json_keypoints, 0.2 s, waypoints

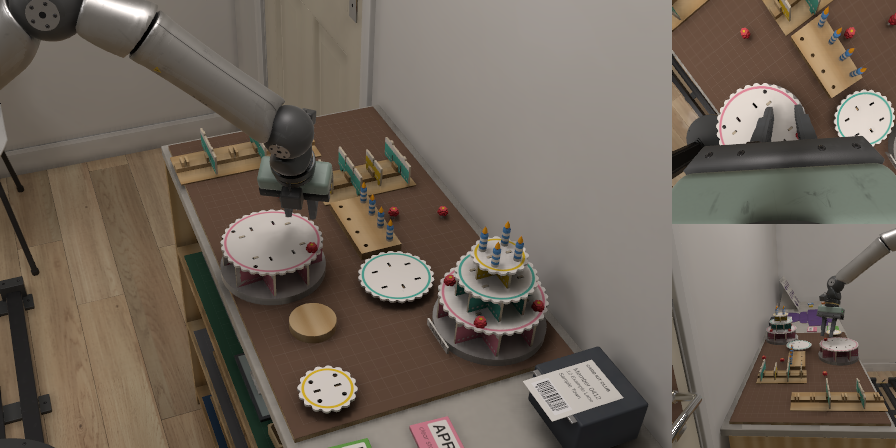R 651 -102 121, 20 33 -92, 86 -51 0, 30. Base. Camera 268 -1200 1004, 30 73 -62, 93 -37 1
{"arm": {"points": [627.0, -142.4, 232.1, 629.4, -89.8, 121.5, 672.0, -115.1, 121.5]}, "base": [0.0, 0.0, 0.000]}

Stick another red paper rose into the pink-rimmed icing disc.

{"arm": {"points": [640.3, -79.4, 231.4, 634.5, -38.0, 115.9, 679.7, -64.8, 116.0]}, "base": [0.0, 0.2, 0.000]}
